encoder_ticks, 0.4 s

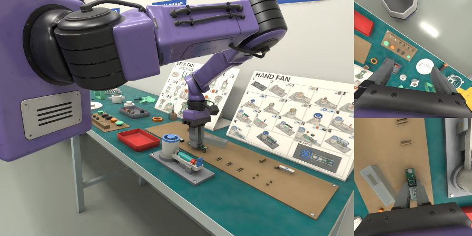R joints 112 45 45 100 77 78 137, 498 -275 19, -4 -11 -99, -92 38 0, 20. L joints 151 40 39 89 -13 -109 63, 510 280 329, 0 0 -100, 0 100 0, 94. Torso joints 697. Base. Camera -196 -498 342, 87 38 -31, 42 -90 6
3319,2565,2563,3183,2922,2936,3604,20,3764,2503,2495,3059,1899,811,2765,94,697,0,0,2048

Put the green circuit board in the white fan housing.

3470,2687,2533,3343,2898,3019,3591,9,3765,2504,2494,3060,1899,811,2766,94,697,0,0,2048
